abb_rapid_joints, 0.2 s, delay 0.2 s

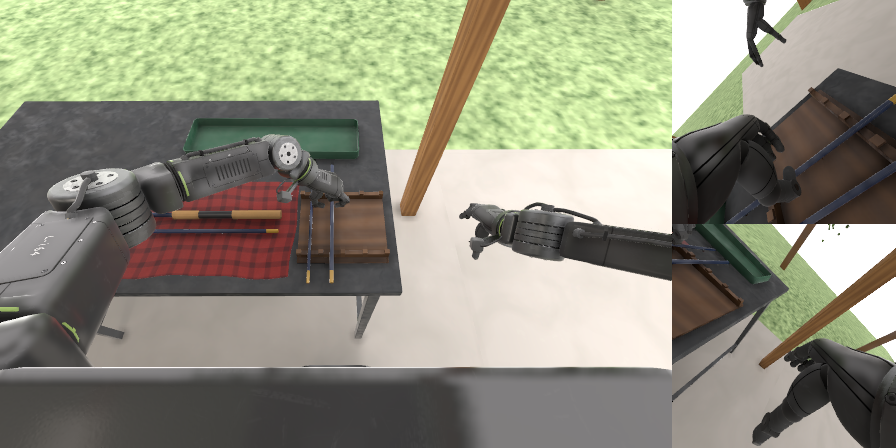R joints 77 77 -115 125 22 -48 80, 425 -298 111, 0 0 -100, 100 1 0, 81, tips 13 -10 103, 18 89 104, 3 90 105, -11 90 102, -24 88 86. L joints 64 24 -89 72 100 -48 -52, 523 14 76, 0 0 -100, -3 100 1, 12, tips 14 -22 91, 15 -57 91, 5 -37 62, -8 -34 55, -18 -33 50. Torso joints 870. Base. Head 0 59. Camera 122 -2 664, 51 0 -86, 0 -100 0
T_ROB_R: MoveAbsJ [77.1,76.6,-114.8,125.0,21.7,-47.6,80.4], vmax, fine, tool0;
T_ROB_R: g_MoveTo 80.6;
T_ROB_R: Set_thumb [12.6,-10.4,103.3];
T_ROB_R: Set_index [17.7,89.0,104.3];
T_ROB_R: Set_middle [3.3,89.7,105.3];
T_ROB_R: Set_ring [-10.5,90.0,102.2];
T_ROB_R: Set_little [-23.7,87.9,85.7];
T_ROB_L: MoveAbsJ [64.2,24.2,-88.7,72.4,99.5,-47.6,-52.4], vmax, fine, tool0;
T_ROB_L: g_MoveTo 12.2;
T_ROB_L: Set_thumb [14.2,-22.0,90.7];
T_ROB_L: Set_index [14.6,-56.8,91.3];
T_ROB_L: Set_middle [5.4,-36.8,62.4];
T_ROB_L: Set_ring [-8.5,-33.6,55.3];
T_ROB_L: Set_little [-18.2,-32.9,49.7];
Set_torso [869.8];
Set_base [0.0,0.0,0.0];
Set_head [0.0,59.0];

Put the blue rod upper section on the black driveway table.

T_ROB_R: MoveAbsJ [77.1,76.6,-114.8,125.0,21.7,-47.5,80.4], vmax, fine, tool0;
T_ROB_R: Set_thumb [12.5,-10.3,103.3];
T_ROB_R: Set_index [17.8,89.0,104.3];
T_ROB_R: Set_middle [3.3,89.6,105.3];
T_ROB_R: Set_ring [-10.6,89.9,102.2];
T_ROB_R: Set_little [-23.7,87.8,85.8];
T_ROB_L: MoveAbsJ [64.0,22.9,-88.4,71.0,99.9,-48.3,-53.9], vmax, fine, tool0;
T_ROB_L: g_MoveTo 11.9;
T_ROB_L: Set_thumb [14.2,-21.8,90.7];
T_ROB_L: Set_index [14.7,-56.8,91.3];
T_ROB_L: Set_middle [5.4,-36.8,61.8];
T_ROB_L: Set_ring [-8.5,-33.6,55.2];
T_ROB_L: Set_little [-18.0,-33.0,49.8];
Set_base [-0.2,0.2,0.0];
